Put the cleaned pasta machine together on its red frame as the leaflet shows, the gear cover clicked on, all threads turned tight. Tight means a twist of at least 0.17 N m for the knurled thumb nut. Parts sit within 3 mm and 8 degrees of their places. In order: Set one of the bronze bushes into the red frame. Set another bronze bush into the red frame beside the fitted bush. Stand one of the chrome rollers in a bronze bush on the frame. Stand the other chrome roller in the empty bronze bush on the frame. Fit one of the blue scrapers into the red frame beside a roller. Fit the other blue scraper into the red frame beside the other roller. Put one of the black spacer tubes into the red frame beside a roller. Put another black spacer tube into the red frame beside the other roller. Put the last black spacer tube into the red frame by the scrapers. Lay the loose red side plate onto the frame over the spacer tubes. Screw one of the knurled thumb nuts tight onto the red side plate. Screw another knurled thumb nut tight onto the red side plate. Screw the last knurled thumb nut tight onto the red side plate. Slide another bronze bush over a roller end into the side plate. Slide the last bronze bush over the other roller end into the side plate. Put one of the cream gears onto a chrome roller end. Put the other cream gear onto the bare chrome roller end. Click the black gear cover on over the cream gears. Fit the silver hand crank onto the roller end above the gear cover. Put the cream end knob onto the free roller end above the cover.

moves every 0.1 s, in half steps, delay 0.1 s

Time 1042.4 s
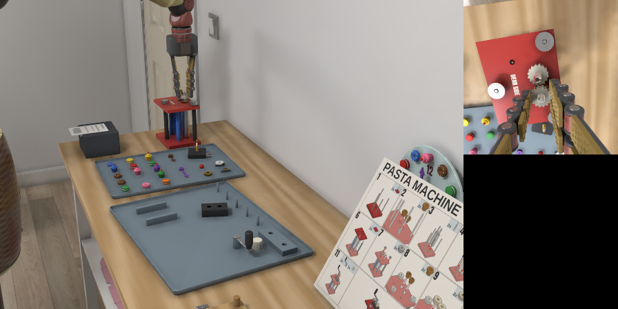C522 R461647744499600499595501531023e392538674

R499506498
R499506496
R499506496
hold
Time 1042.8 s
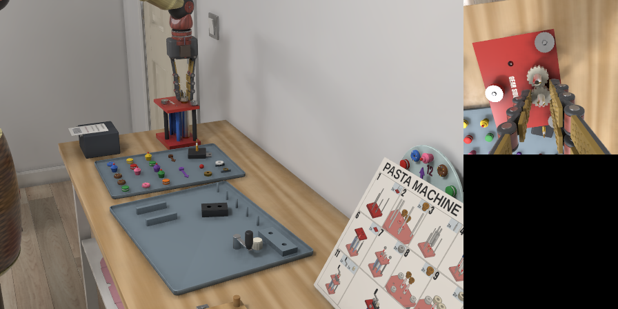C522 R461649744499600499595501531023e393539674

hold
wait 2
R497498495500500500532
hold
hold
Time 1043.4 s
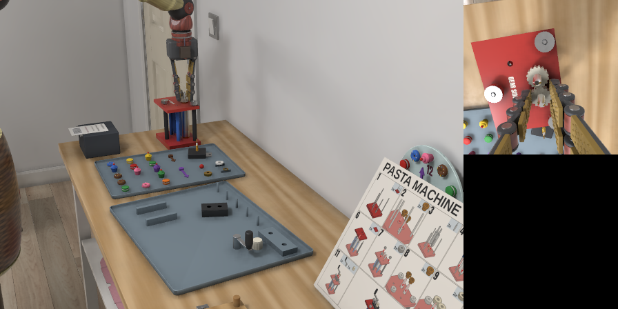C522 R461649744500600499595501531023e392539674

R499498498
hold
hold
hold
hold
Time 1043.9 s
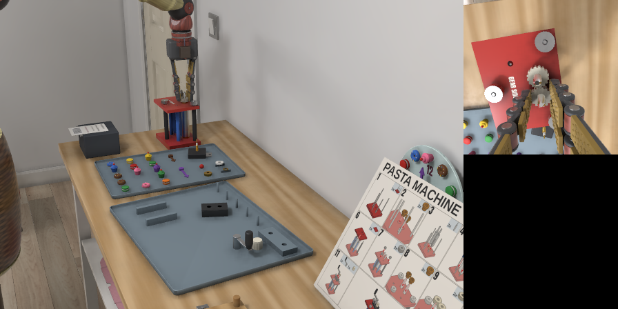C522 R461649744499600499595501531023e393539674

hold
hold
R499494496
hold
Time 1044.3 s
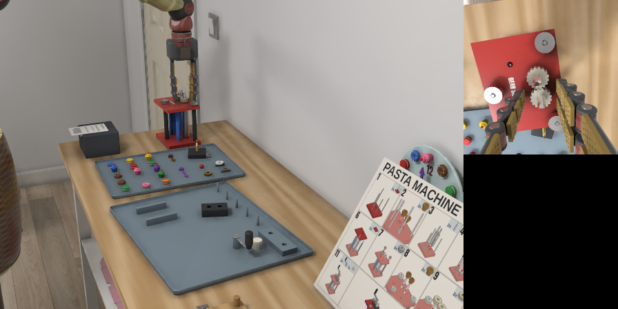C522 R460650744499600499595501531051e393539674

hold
hold
R499492498
R499478496
R500462490502498500500
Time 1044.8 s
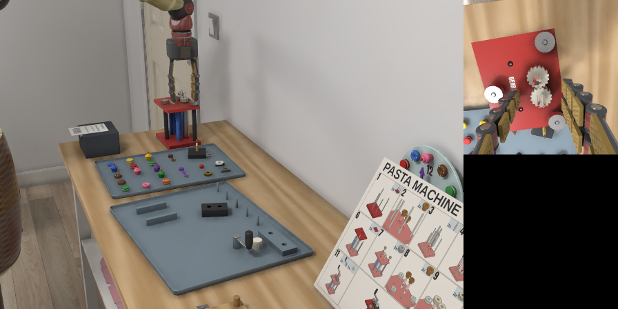C522 R460648744499600499595501531055e392539674

R504448476502494500500
R506444458500490500500
R510450436500484500500
R515460417500478500500
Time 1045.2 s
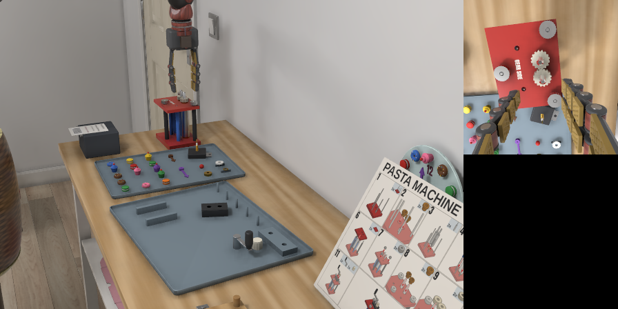C522 R462638736500600499592501538055e391529668

R518470402500472500500
R520478394500470500500
R521486392498470500500
R520492394498470500500
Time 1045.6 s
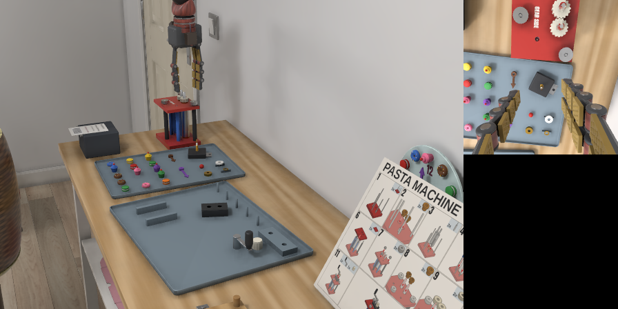C522 R466634715500600500582500557055e391518655

R518498393498470500500
R519502391498470500500
R519504391498470500500
R521508392500470500500
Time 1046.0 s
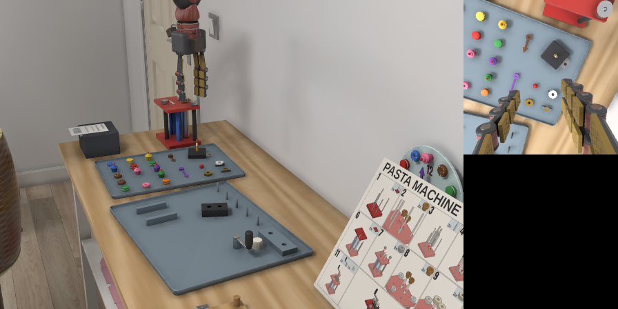C522 R471634692500600500567500574055e392512644

R521512392500470500500
R521512392498470500500
R518516393498470500500
R518518395498470500500
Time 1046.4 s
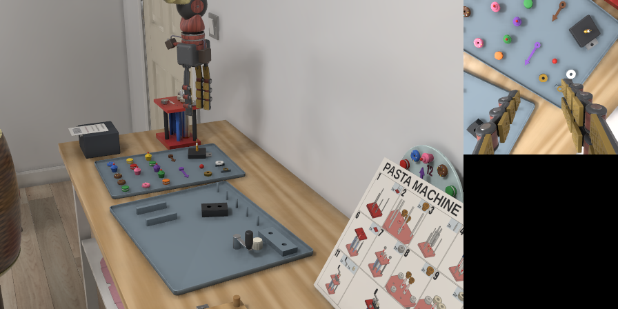C522 R475638669500600500549500587055e394510633

R518522395498470500500
R517524397498470500500
R519526398498470500500
R519528400498472500500
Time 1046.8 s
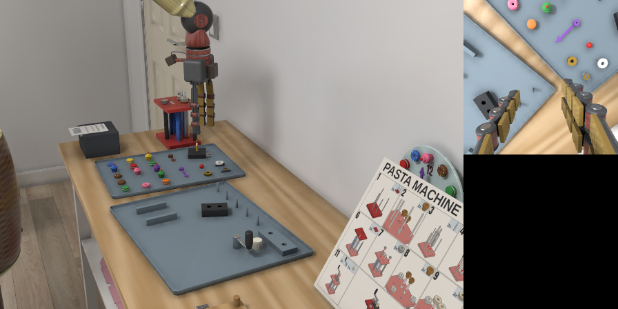C522 R480644647500600500528500596055e398511623

R517534399498472500500
R516538401498472500500
R516544405498472500500
R516548411499474498500
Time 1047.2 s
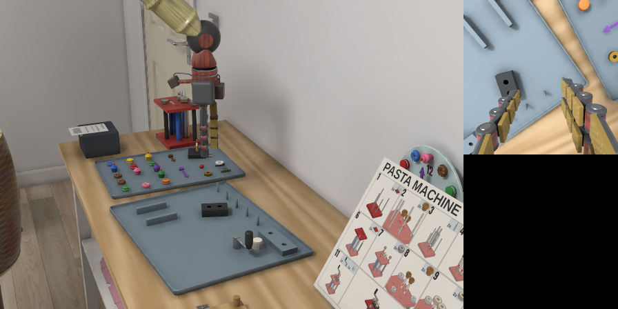C522 R483651628499600500510500600055e402514616

R514556421499478498500
R510560436498482500500
R504560460498488500500
R503554480500494498500
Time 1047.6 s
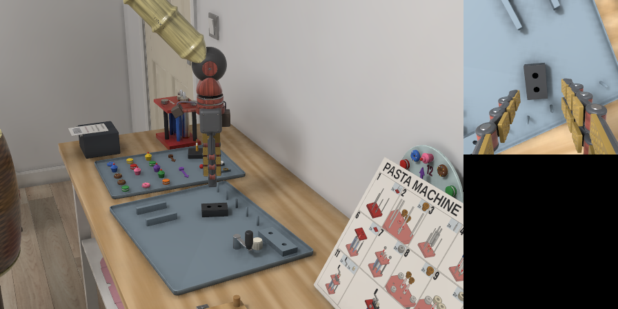C522 R487666612499600500494500600055e410524607

R500540494
R496526499
R498508501
hold
